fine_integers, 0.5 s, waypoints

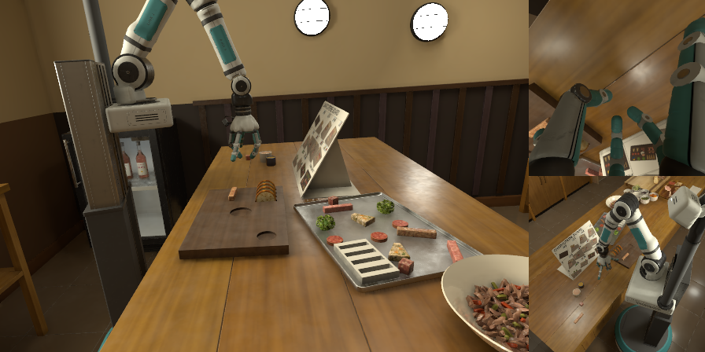R 416 -78 104, 0 -1 -100, 95 -32 0, 33, tips 0 -24 146, 112 -37 130, 14 20 146, -14 20 146, -111 -36 131. Base. Camera 163 -1274 402, 24 92 -30, 96 -27 -7
41640,-7833,10396,25459,18257,-109,3278,0,-2443,14640,11227,-3662,12970,1432,1964,14611,-1442,1973,14649,-11134,-3603,13065,0,0,0

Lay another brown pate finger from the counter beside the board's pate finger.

46039,10480,10371,25405,18481,80,3399,0,-2464,14640,11292,-3690,12902,1480,1987,14611,-1486,2011,14650,-11342,-3673,12853,4,7,4
